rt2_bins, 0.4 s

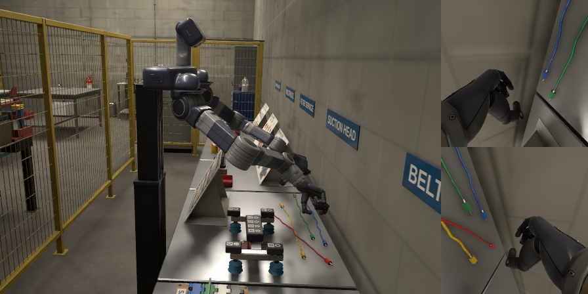R 581 -258 991, 7 -65 -76, 98 20 -8, 17, tips 17 24 106, 17 70 107, 6 44 74, -10 40 66, -22 39 60. L 600 280 991, 13 67 -73, -96 28 8, 17, tips 17 -24 106, 17 -70 107, 6 -43 74, -10 -40 66, -22 -39 60. Base. Camera 265 -1590 1569, -4 97 -23, 100 5 2

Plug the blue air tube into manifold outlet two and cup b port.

0 162 147 69 102 125 137 207 128 128 128 128 128 128 128 128 128 128 128 128 128 128 128 152 118 67 148 124 113 207 128 128 128 128 128 128 128 128 128 128 128 128 128 128 128 128 128 128
